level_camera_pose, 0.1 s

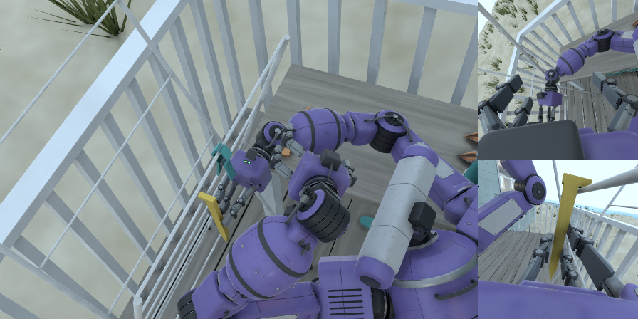R -190 1087 557, -51 0 -86, -86 7 50, 23. L 33 903 598, 0 51 86, 87 42 -24, 128. Camera 2054, -11 83 54, 99 14 0
R453772389449500414414507550023 L508726399500551586587542476128

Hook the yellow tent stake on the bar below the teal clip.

R451772390449501414414507551034
